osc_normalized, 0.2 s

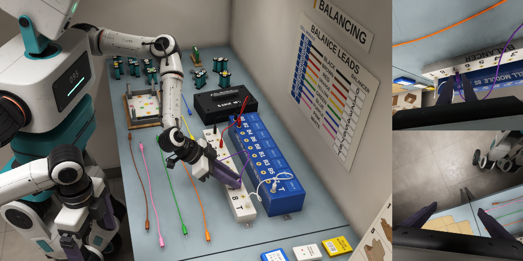R 380 -400 193, 9 0 -100, 0 100 0, 128. L 634 9 66, 72 20 -67, -27 96 0, 24. Base. Camera 730 -879 982, -19 75 -63, 97 25 0

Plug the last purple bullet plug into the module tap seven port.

[0.000, 0.000, 0.000, 0.000, 0.000, 0.000, -1.00, -0.099, -0.026, 0.134, -0.002, 0.006, -0.001, 0.62, 0.000, 0.000, 0.000]
